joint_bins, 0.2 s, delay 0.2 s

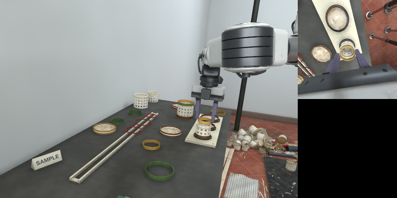R joints -64 90 99 143 97 84 16, 530 -38 88, 0 0 -100, -100 9 0, 48. Torso joints 615. Base. Camera 438 802 357, 35 -90 -25, -93 -37 5

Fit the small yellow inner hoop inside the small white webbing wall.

128 127 132 127 132 127 128 88 128 128 128 128
